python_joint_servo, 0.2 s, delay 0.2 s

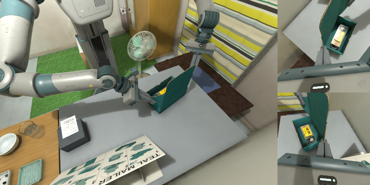R joints 62 34 -82 101 58 -43 13, 666 -13 141, 37 58 -73, 83 -55 -2, 2. L joints 69 52 -82 97 83 -59 -13, 668 260 158, 24 -36 -90, -82 -58 1, 2. Torso joints 784. Base. Camera 916 -241 661, -51 31 -80, 58 81 -6
right.servo_j([1.081, 0.601, -1.433, 1.756, 1.004, -0.756, 0.229])
right.gripper.move(0.002)
left.servo_j([1.210, 0.915, -1.428, 1.685, 1.441, -1.021, -0.222])
left.gripper.move(0.002)
torso.move(0.784)
base.move(0.000, 0.000, 0.000)

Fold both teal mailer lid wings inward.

right.servo_j([0.951, 0.521, -1.333, 1.903, 0.545, -1.059, 0.769])
right.gripper.move(0.000)
left.servo_j([1.204, 0.923, -1.458, 1.847, 1.158, -1.035, 0.358])
left.gripper.move(0.000)
